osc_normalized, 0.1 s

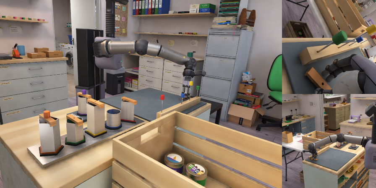R 634 -214 27, 0 0 -100, -1 -100 0, 23, tips 13 22 104, 20 57 105, 5 56 106, -9 34 56. Base. Camera 691 -1290 340, -28 92 -28, 95 31 5

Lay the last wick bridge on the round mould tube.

[0.000, 0.000, -0.003, 0.000, 0.000, 0.000, 0.66, 0.001, 0.011, 0.000, -0.006, -0.018, 0.000, 0.000, -0.012, -0.003, 0.000, 0.000, 0.000, 0.000, 0.000, 0.000]
